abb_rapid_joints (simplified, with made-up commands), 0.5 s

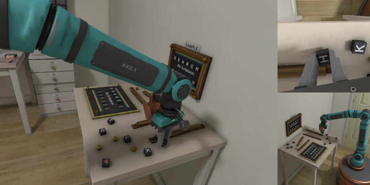R joints -15 1 114 0 65 -99, 617 152 815, 0 0 -100, -91 -41 0, 22. Camera 390 -291 1246, 22 87 -45, 97 -20 9
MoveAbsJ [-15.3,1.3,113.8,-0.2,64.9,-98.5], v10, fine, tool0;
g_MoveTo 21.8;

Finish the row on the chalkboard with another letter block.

MoveAbsJ [-26.9,0.0,112.1,0.1,67.8,-82.9], v200, fine, tool0;
g_MoveTo 0.0;
